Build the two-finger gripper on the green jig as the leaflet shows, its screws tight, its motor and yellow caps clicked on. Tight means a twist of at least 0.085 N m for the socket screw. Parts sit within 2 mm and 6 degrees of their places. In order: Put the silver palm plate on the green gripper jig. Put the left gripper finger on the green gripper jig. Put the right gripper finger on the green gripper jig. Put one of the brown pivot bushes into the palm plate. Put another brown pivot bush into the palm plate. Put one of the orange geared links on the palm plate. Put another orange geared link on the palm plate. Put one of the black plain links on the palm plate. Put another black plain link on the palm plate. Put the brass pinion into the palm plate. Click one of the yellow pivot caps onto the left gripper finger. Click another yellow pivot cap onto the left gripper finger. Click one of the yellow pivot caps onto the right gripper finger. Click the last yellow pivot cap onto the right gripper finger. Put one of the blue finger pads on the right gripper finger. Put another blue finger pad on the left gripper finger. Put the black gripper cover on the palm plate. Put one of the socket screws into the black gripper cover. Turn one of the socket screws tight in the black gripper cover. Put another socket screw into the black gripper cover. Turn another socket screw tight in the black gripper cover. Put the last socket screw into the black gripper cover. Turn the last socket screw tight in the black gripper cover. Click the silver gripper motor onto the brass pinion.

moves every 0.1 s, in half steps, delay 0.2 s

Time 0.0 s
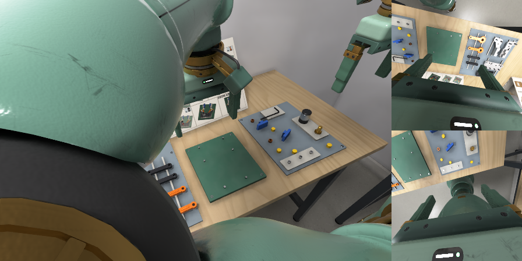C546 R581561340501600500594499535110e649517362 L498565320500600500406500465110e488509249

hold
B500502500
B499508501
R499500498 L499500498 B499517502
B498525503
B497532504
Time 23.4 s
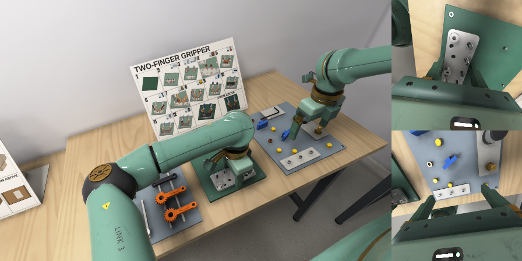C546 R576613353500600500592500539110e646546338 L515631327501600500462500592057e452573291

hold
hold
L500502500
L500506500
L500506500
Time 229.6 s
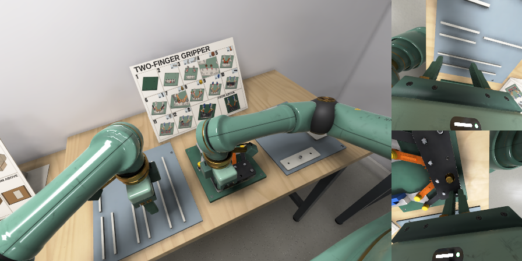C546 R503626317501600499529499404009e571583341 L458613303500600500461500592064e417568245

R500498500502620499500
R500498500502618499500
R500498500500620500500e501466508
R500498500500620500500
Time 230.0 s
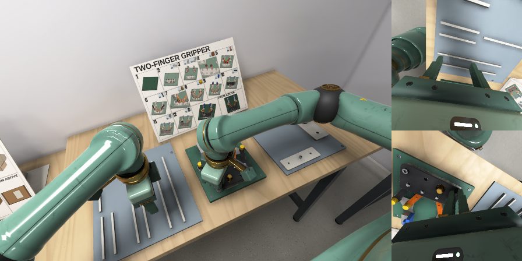C546 R503626317501600499445499417009e571576343 L458613303500600500461500592064e417568245

R500498500502618499500
R500498500502618499500
R500498500500618500500
R500496500500620500500
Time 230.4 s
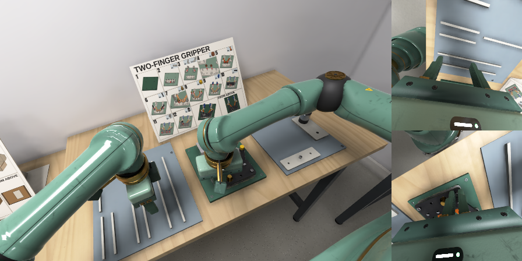C546 R503627317500600499400500491009e571568344 L458613303500600500461500592064e417568245

R500496500500620500500e497464499
R500496500500618500500
R502496499502620499500
R502496499502618499500
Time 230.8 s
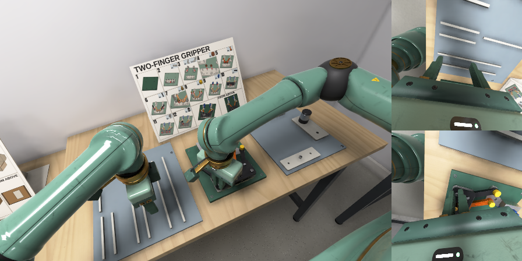C546 R503627317499600499430500571009e571560344 L458613303500600500461500592064e417568245

R501496497500618500500
R501496497498618501500
R499496498500618500500
R500496500500620500500
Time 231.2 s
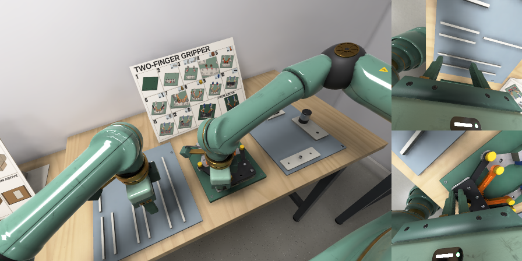C546 R504627317500600500510500600009e569551343 L458613303500600500461500592064e417568245

R499496498500620500500
R501496497500618500500
R499496498501620502500
R499496498501620502500
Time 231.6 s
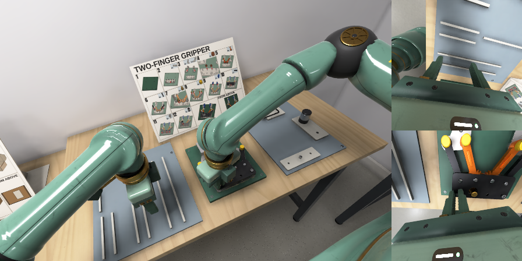C546 R504627317501600500583499556009e566542340 L458613303500600500461500592064e417568245

R499496498500612500514
R499496498500570500511
hold
hold
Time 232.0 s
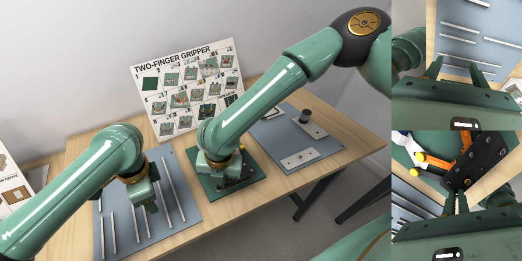C546 R504627317501600500597499476022e563533334 L458613303500600500461500592064e417568245

R500500500500490500500
R500498500500450500500
R502498499500406500500
R502498499500384500500
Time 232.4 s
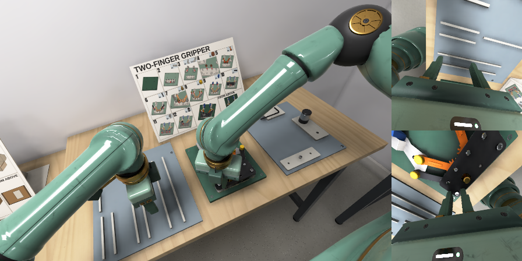C546 R504626317501600500598499478020e562532334 L458613303500600500461500592064e417568245

R502500499500382500500
R502500499500380500500
R502500499502380499500
R502500499502382499500
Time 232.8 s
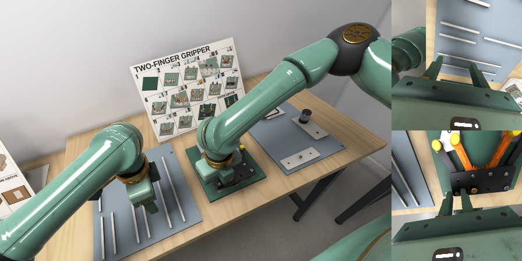C546 R504626317500600500581500559020e566540339 L458613303500600500461500592064e417568245

R502500499500380500500
R500500500500382500500
R500502500500382500500
R500500500502382499500
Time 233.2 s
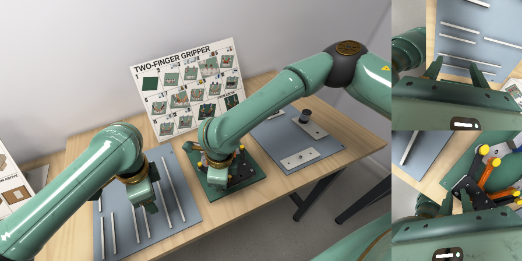C546 R504626317500600500506500600020e569550343 L458613303500600500461500592064e417568245

R500500500502382499500
R502500499500380500500
R502500499500382500500
R500500500500382500500
